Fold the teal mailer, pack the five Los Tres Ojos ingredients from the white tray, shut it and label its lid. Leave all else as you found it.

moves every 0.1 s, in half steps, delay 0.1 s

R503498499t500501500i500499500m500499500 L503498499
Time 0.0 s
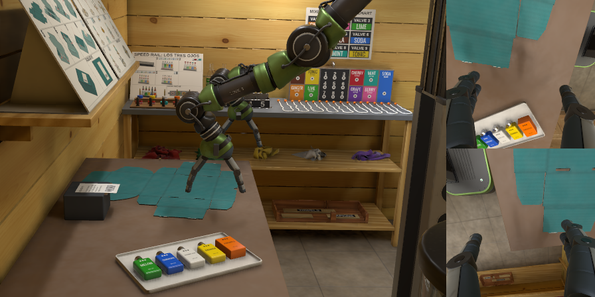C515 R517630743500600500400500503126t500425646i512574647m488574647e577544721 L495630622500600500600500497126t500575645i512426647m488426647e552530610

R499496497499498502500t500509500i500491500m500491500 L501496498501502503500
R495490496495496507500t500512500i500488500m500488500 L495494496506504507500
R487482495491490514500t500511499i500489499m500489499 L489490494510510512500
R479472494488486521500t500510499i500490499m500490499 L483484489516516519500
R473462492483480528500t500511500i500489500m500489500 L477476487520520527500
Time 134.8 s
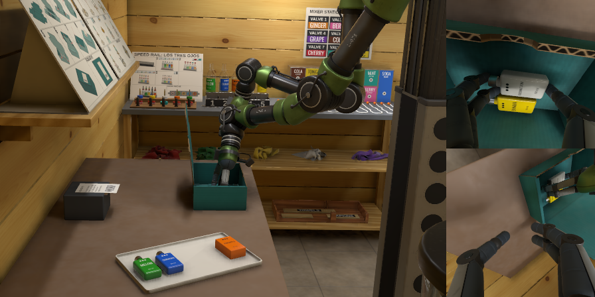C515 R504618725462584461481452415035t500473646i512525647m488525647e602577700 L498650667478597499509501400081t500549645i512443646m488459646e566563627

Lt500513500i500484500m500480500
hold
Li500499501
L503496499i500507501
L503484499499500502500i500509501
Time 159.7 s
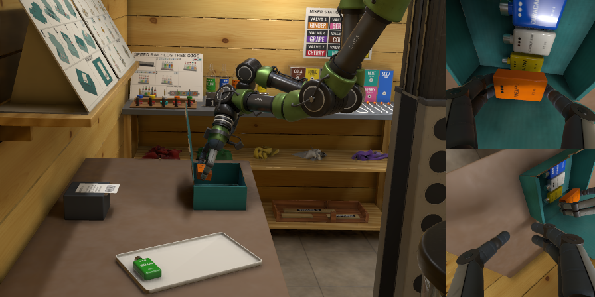C515 R504618725462584461481452415035t500473646i512525647m488525647e602577700 L487634668466594505504506400070t500542645i512455646m488455647e567565624

L501556503491502478500
L502552501494502483500
L503538499
L503520497
hold
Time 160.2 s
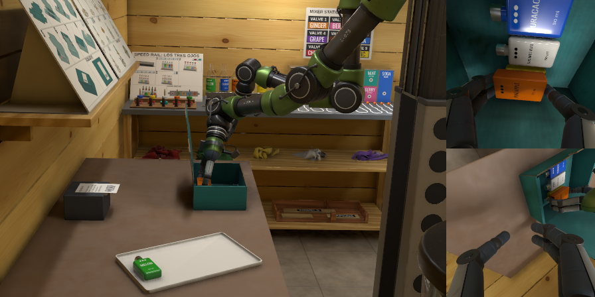C515 R504618725462584461481452415035t500473646i512525647m488525647e602577700 L487644669478597500503501400070t500542645i512455646m488455647e558558631

hold
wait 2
Lt500490499i500506500m500512499
Lt500497500i500502500m500504500
Lt500501500i500499500m500499500
Lt500502500i500498500m500498500
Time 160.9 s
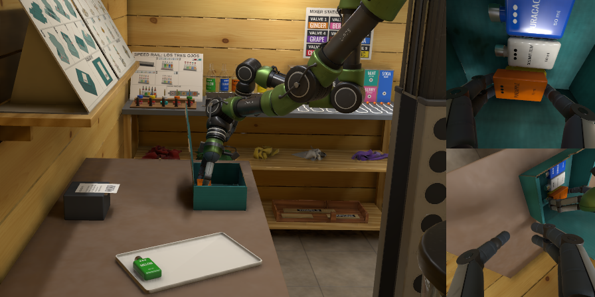C515 R504618725462584461481452415035t500473646i512525647m488525647e602577700 L487645668478598500503501400071t500543645i512454646m488455647e558557631

Lt500503500i500496500m500497500
Lt500504500i500496500m500496500
Lt500509500i500494500m500493500
Li500497500m500496500
Lt500505500
hold
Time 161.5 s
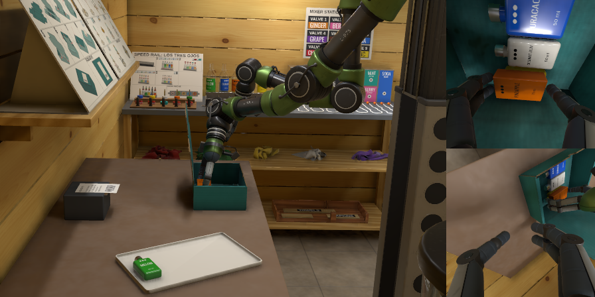C515 R504618725462584461481452415035t500473646i512525647m488525647e602577700 L487644668478597500503501400087t500553645i512448647m488448647e558557631

hold
L503486499
L503470497501500503500
L507452498504500508500
L510438497507498515500
L517436496510498525500
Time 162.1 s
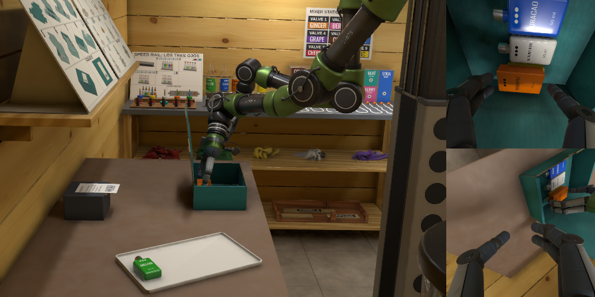C515 R504618725462584461481452415035t500473646i512525647m488525647e602577700 L487639668475597501503502400088t500553645i512448647m488448647e560559629

L521442491514498531500
L521452472512498530500
L521462450511500523500
L517474419
L513484396
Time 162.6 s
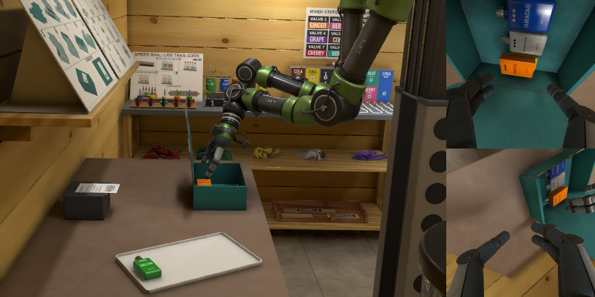C515 R504618725462584461481451415035t500473646i512525647m488525647e602577700 L490629664458590509503511401088t500553645i512448647m488448647e574570618

L512490381501502498500
L513492375500502496500
L514494371498502495500
L511494372496502494500
L507496372496504494500
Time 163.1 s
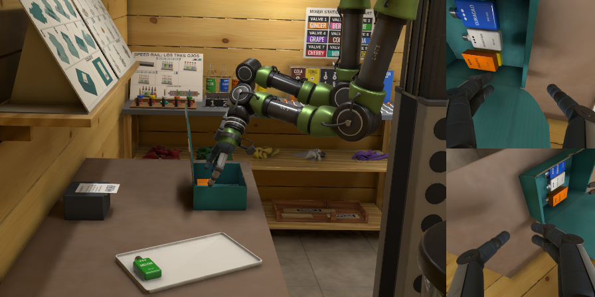C515 R504618725462584461481452415035t500473646i512525647m488525647e602577700 L493627639460591510501511401088t500553645i512448647m488448647e585575603

L500498374494510493500
L486500377493518495500
L472504381491526495500
L461508381489532496500
L454508383489538496500
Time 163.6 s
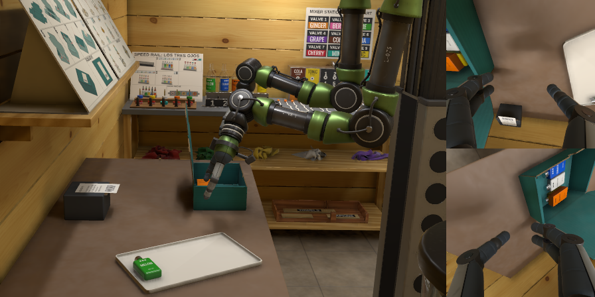C515 R504618725462584461481452415035t500473646i512525647m488525647e602577700 L491627613465593511490508401088t500553645i512448647m488448647e593577595

L450510383487540495500
L450508383486540497500
L448510382486540497500
L450510383488540498500
L450510383489540496500
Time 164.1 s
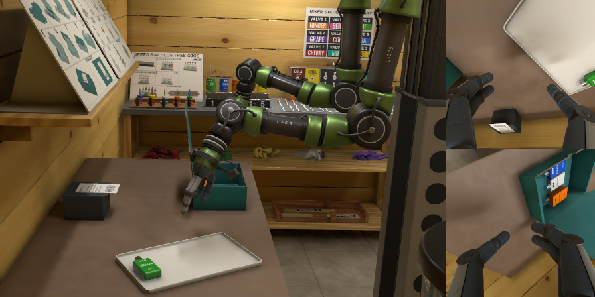C515 R504618725462584461481452415035t500473646i512525647m488525647e602577700 L480629588473595512462500408088t500553645i512448647m488448647e590577593

L450508383487540495500
L448508382486540497500
L450508383486540497500
L450508383488540498500
L450508383489538496500
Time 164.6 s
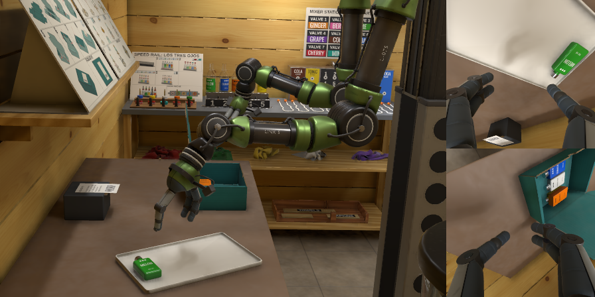C515 R504618725462584461481452415035t500473646i512525647m488525647e602577700 L470632563480597511436495423088t500553645i512448647m488448647e579575588

L450508387489538496500
L454508395489536496500
L464506414490530498500
L476502438492520499500
L488500464496512500500
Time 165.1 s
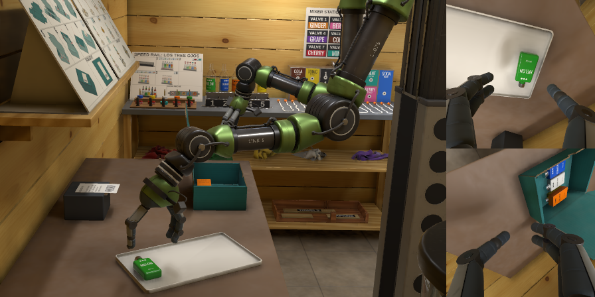C515 R504618724462584461481452414035t500473646i512525647m488525647e602577700 L460634541485599508419493442088t500553645i512448647m488448647e564569578

hold
hold
hold
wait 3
L503498503
hold
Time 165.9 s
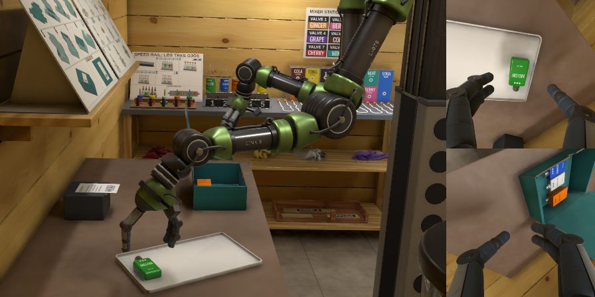C515 R504618724462584461481452414035t500473646i512525647m488525647e602577700 L459634538485599508417492445088t500553645i512448647m488448647e561567576

L503498503
hold
hold
hold
L496518505500502500500t500491500i500509500m500508500
L493538508500506500500t500487500i500512500m500511500
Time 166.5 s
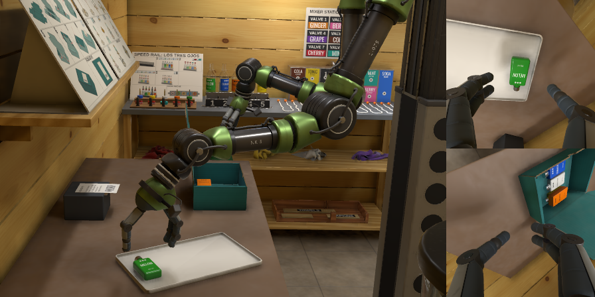C515 R504618724462584461481452414035t500473646i512525647m488525647e602577700 L459634539485599508417492445087t500553645i512448647m488448647e561567576

L489560511t500488500i500512500m500511500
L490570509500506500500t500497500i500502500m500502500
L495564507t500493500i500505500m500505500
L499546504t500498500i500501500m500501500
L503526503t500494500i500506500m500505500
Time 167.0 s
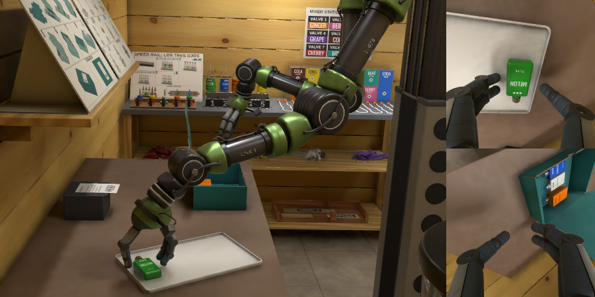C515 R504618724462584461481452414035t500473646i512525647m488525647e602577700 L457647540486599508415493448062t500539645i512460647m488459647e556564574

Lt500501500i500501500m500502500
hold
hold
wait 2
Lt500495500i500505500m500505499
hold
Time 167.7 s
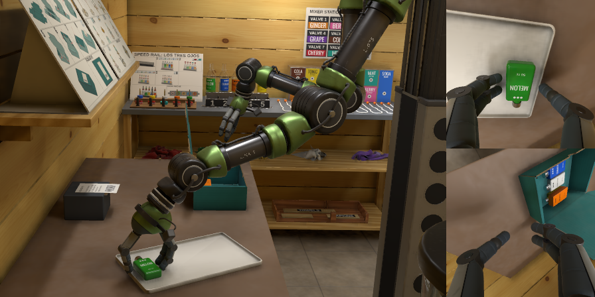C515 R504618724462584461481452415035t500473646i512525647m488525647e602577700 L457649540486599508415492449060t500539645i512462646m488462647e555564574

Lt500495500m500505500
Lt500495500i500505500m500505500
Lt500495500
Lt500495500i500504500m500505500
Lt500501500i500504500m500504500
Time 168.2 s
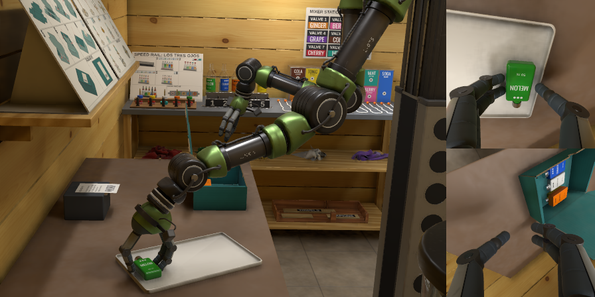C515 R504618724462584461481452415035t500473646i512525647m488525647e602577700 L457649540486599508415492449047t500533645i512467646m488469646e555564574

Lt500501500i500504500m500504500
Li500504501m500504500
Li500504501m500504500
Li500504500m500504500
Li500505500m500504500
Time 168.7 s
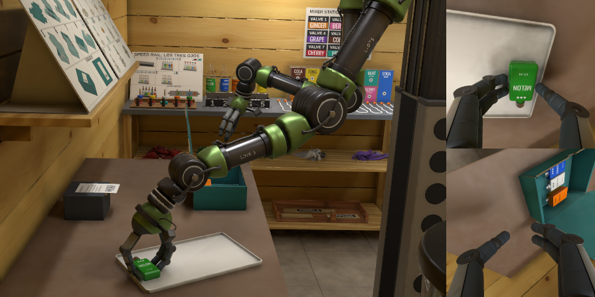C515 R504618725462584461481452415035t500473646i512525647m488525647e602577700 L457649540486599508415492448043t500533646i512471646m488474646e555564574

Li500505500m500504500
Li500504500m500499500
Li500504500m500499500
Lt500499500i500501500m500501500
Lt500494499i500503499m500505499
Lt500488497i500507498m500509498
Lt500486496i500510497m500510497
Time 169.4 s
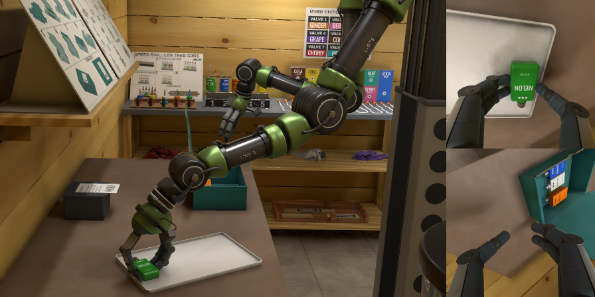C515 R504618724462584461481452415035t500473646i512525647m488525647e602577700 L457649540486599508415492448039t500533645i512476646m488477646e555564574

Li500509498
L502494501t500487497m500510497
L502484501i500509498
L504468506
L511450515
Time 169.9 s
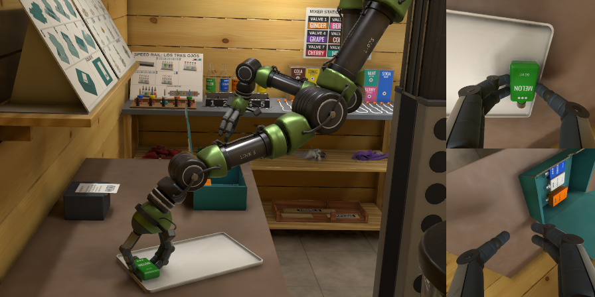C515 R504618724462584461481452414035t500473646i512525647m488525647e602577700 L457648540486599508415492448037t500531645i512476646m488478646e555564574

L523442534
L538442559500496500500
L551452581502490501500
L561462595506478502500
L565472601509470503500
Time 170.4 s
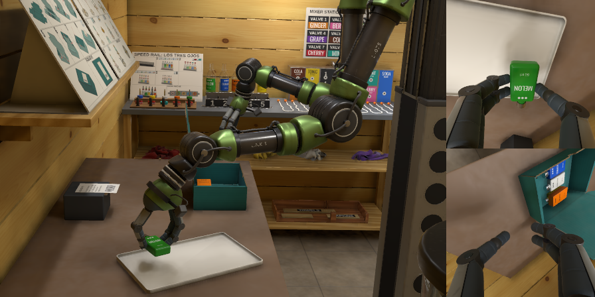C515 R504618724462584461481452414035t500473646i512525647m488525647e602577700 L463637551485599508416492446037t500531645i512476646m488478646e566570580

L566478604511462506500
L568482604512458507500
L568484604513456505500
L569484602513456505500
L566484604513456505500
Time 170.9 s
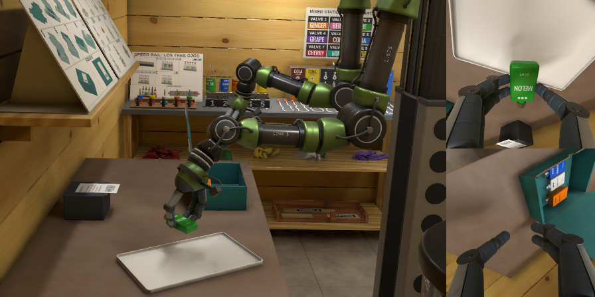C515 R504618725462584461481452414035t500473646i512525647m488525647e602577700 L477633573479597511435494424037t500531645i512476646m488478646e584576590

L566484604513456505500
L566484604513456505500
L568484604513456505500
L568484604513456505500
L568484604513456505500
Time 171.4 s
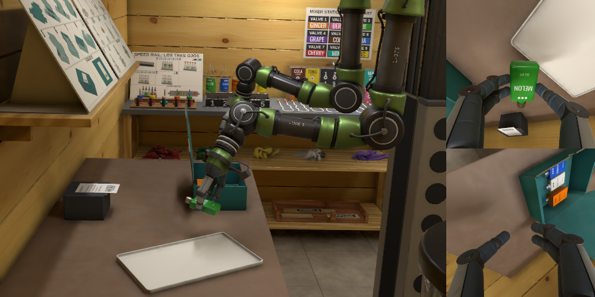C515 R504618725462584461481452415035t500473646i512525647m488525647e602577700 L490630595471595511463499407037t500531645i512476646m488478646e598577592

L568484604513456505500
L565484607513458505500
L560486608513460505500
L550490613510468502500
L535494618506476500500
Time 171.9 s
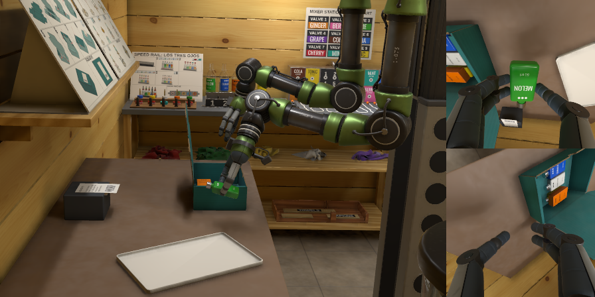C515 R504618725462584461481452415035t500473646i512525647m488525647e602577700 L503626618463592509494507400037t500531645i512476646m488478646e602577591

L522496624503484499500
L512496628501490498500
L505498630499494497500
L502498631499494497500
L503500629497496497500
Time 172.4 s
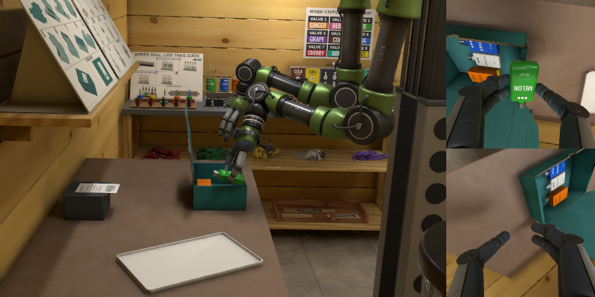C515 R504618725462584461481452414035t500473646i512525647m488525647e601577700 L506626644462592505504507400037t500531645i512476646m488478646e592577599

L502500627497496497500
L503506612496496494500
L501516590493498489500
L501524560493500485500
L501526532493500485500
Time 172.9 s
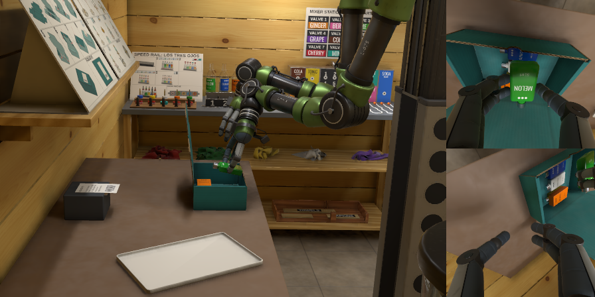C515 R504618725462584461481452415035t500473646i512525647m488525647e602577700 L506628667466594500508502400037t500531645i512476646m488478646e580571617

L502520511494500487500
hold
hold
hold
Lt500488498i500510497
hold
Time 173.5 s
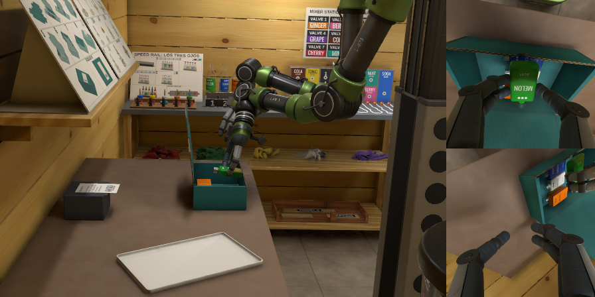C515 R504618725462584461481452415035t500473646i512525647m488525647e602577700 L506631670473596497508499400037t500531645i512476646m488478646e575568623

hold
hold
L501498496
hold
hold
hold
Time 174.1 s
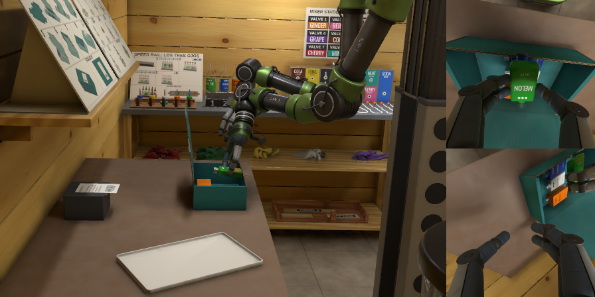C515 R504618725462584461481452415035t500473646i512525647m488525647e602577700 L506631670473596497508499400037t500531645i512476646m488478646e575568623

L501512496498504493500
L501526498494508487500
L501546498491512479500
L502558501489514477500
L503554499
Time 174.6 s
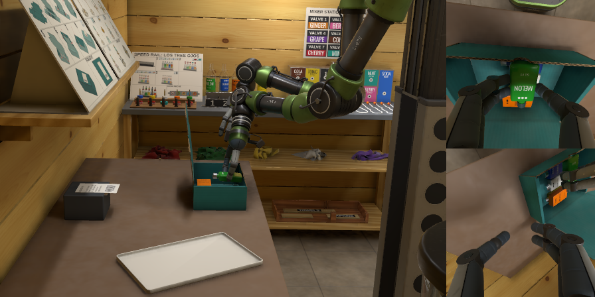C515 R504618725462584461481452415035t500473646i512525647m488525647e602577700 L506637670480598494503495400037t500531645i512476646m488478646e572567625

L503540499497506490500
L503522497
hold
hold
L503500499
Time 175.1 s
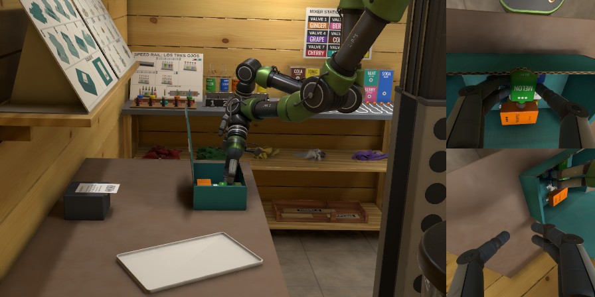C515 R504618725462584461481452415035t500473646i512525647m488525647e602577700 L507644670486599493499492400037t500531645i512476646m488478646e568563629

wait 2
Lt500494499i500505499m500505499
Lt500501500i500501500m500501500
Lt500501500i500498500m500499500
Lt500502500i500497500m500497500
Lt500503500i500496500m500496500
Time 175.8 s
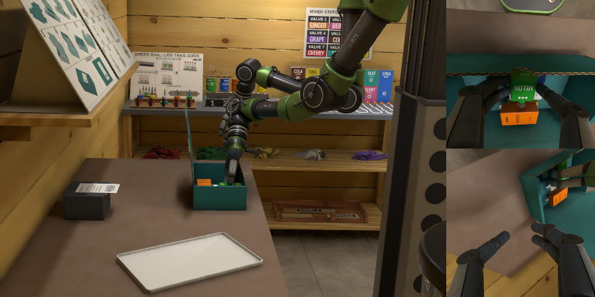C515 R504618725462584461481452415035t500473646i512525647m488525647e602577700 L507644670486599493499492400040t500533645i512476646m488477647e568563629

Lt500507500i500491500m500489500
Lt500505500
Lt500501500i500494500
Lt500498500i500497500
Li500498500
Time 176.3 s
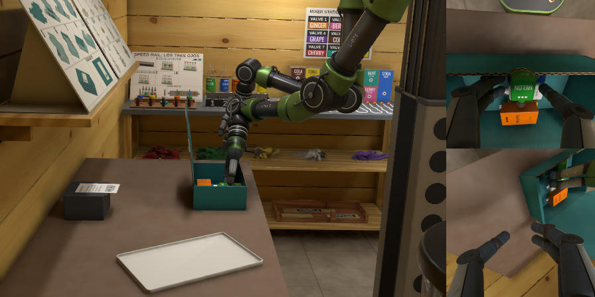C515 R504618725462584461481452415035t500473646i512525647m488525647e602577700 L507644670486599493499492400055t500539645i512466646m488466647e568563629

hold
hold
L503492499500502500500
L501484498502504501500
L501470498507508505500
L503454497513510511500
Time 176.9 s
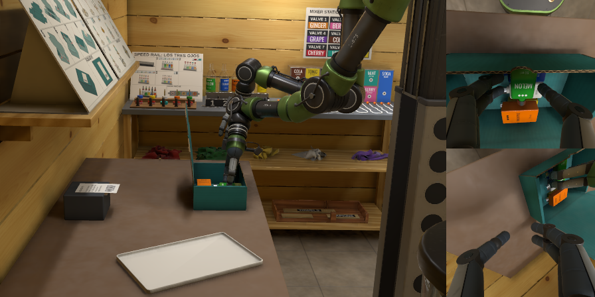C515 R504618725462584461481452415035t500473646i512525647m488525647e602577700 L507642670486599493497493400055t500537645i512465646m488465647e569564628

L504444495516508521500
L506440496517502530500
L503442491518496532500
L500448483519488529500
L492458471522480521500
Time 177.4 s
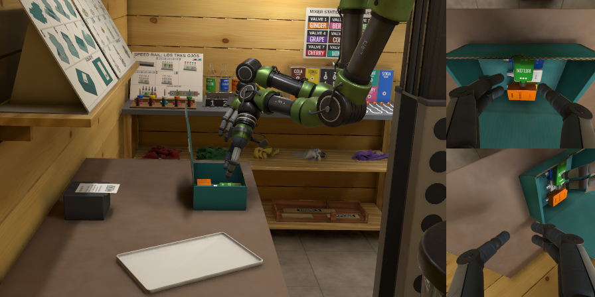C515 R504618725462584461481452415035t500473646i512525647m488525647e602577700 L507631669469595505495504400055t500537645i512465646m488465647e578571619

L484470456526474510500
L476478444530472500500
L473484436532470495500
L473486435531470492500
L475488435529470492500
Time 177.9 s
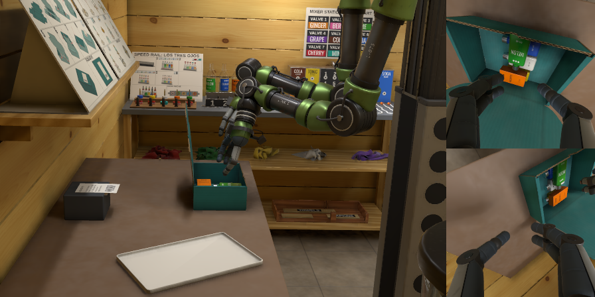C515 R504618725462584461481452415035t500473646i512525647m488525647e602577700 L502625660463591517514523404055t500537645i512465646m488465647e583574609

L479490443526474493500
L483492455519478494500
L490494471512486496500
L495496485507492498500
hold
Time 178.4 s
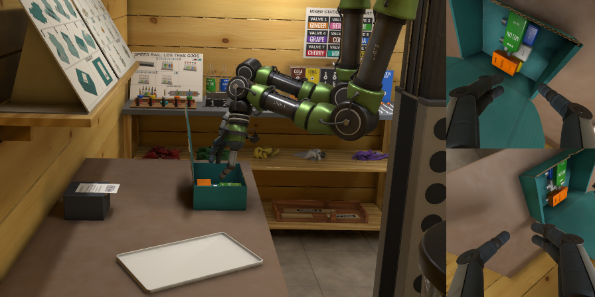C515 R504618725462584461481452415035t500473646i512525647m488525647e602577700 L498624650464590525530537412055t500537645i512465646m488465647e584575603

hold
hold
hold
B496493500
B488480500
B480467500
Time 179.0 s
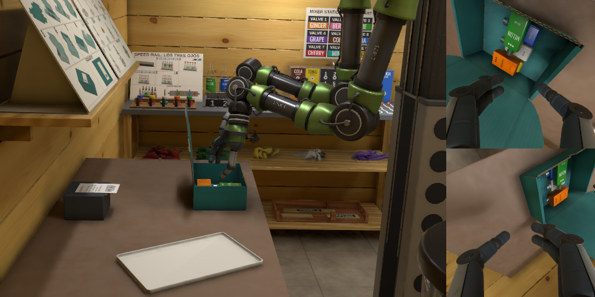C515 R505618726462584461481452414035t500473646i512525647m488525647e602577701 L498624651464590526531538413055t500537645i512465646m488465647e585575604

B475458500
B472453500
B472453500
B475458500
B481468500
